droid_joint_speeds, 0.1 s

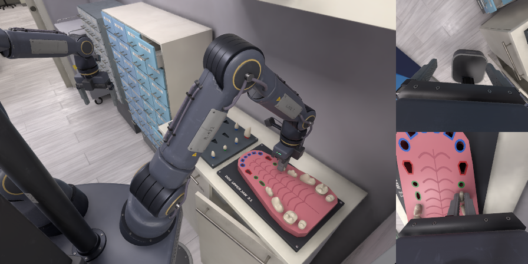R joints 32 19 -29 98 -2 48 -105, 282 -562 827, 0 0 -100, 74 -67 0, 10. L joints -22 24 -5 93 -18 70 25, 456 134 954, 0 0 -100, 0 -100 0, 110. Torso joints 428. Base. Camera -257 -352 1454, 74 11 -66, 11 -99 -4

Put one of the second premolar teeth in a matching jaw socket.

[-0.04, -0.07, -0.01, -0.01, -0.04, 0.08, 0.03, 0.81, 0.00, 0.00, 0.00, 0.00, 0.00, 0.00, 0.00, 0.00, 0.000, 0.000, 0.000, 0.00]
